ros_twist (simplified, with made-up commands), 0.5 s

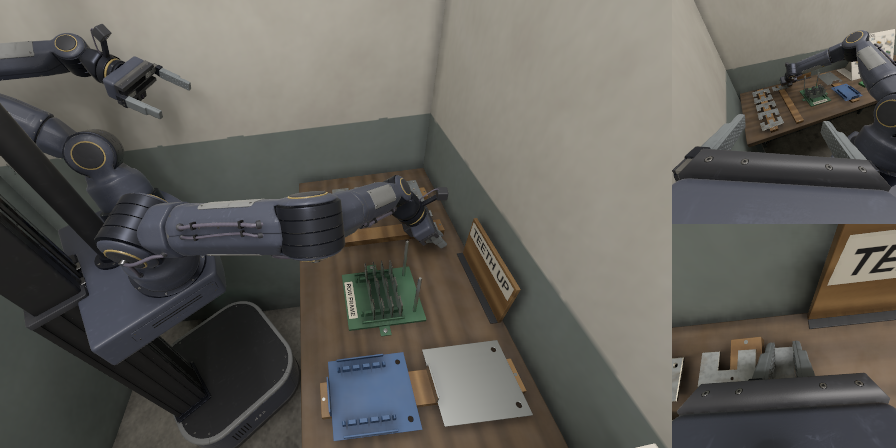R 637 -481 870, 48 -38 -79, -61 -79 1, 24. L 264 61 1241, 53 -74 -43, -84 -52 -14, 110. Base. Camera 95 -754 1508, 42 57 -70, 75 -66 -8

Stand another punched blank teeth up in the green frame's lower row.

right_twist: {linear: {x: -0.038, y: 0.026, z: 0.042}, angular: {x: 0.00, y: 0.00, z: 0.00}}
right_gripper: {position: 0.000}
left_twist: {linear: {x: 0.000, y: 0.000, z: 0.000}, angular: {x: 0.00, y: 0.00, z: 0.00}}
left_gripper: {position: 0.110}
cmd_vel: {linear: {x: 0.000, y: 0.000}, angular: {z: 0.000}}
